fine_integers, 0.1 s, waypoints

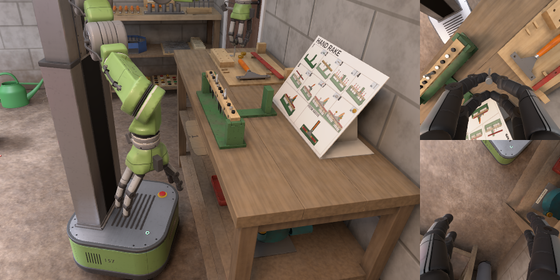R 308 -521 847, 0 0 -100, 67 74 0, 126, tips 18 -74 147, 18 74 147, -18 74 147, -18 -74 147. L 460 227 1014, 0 1 -100, 42 91 1, 2, tips 18 7 147, 18 -11 146, -18 -5 146, -18 7 146. Base. Camera 516 -1111 1399, -10 84 -54, 99 14 4
30822,-52097,84726,-11225,-29320,-21,12610,1842,-7385,14667,1842,7367,14672,-1842,7367,14672,-1842,-7367,14672,46034,22679,101448,-6703,-30654,-102,222,1835,748,14681,1842,-1073,14645,-1842,-511,14620,-1842,705,14571,0,0,0

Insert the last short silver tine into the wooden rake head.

30805,-52049,84761,-11257,-29350,76,12610,1842,-7381,14668,1842,7362,14674,-1842,7362,14674,-1842,-7362,14674,46351,12051,101415,-6846,-30621,56,0,1826,210,14453,1842,-240,14299,-1842,171,14322,-1842,65,14289,-65,-44,0
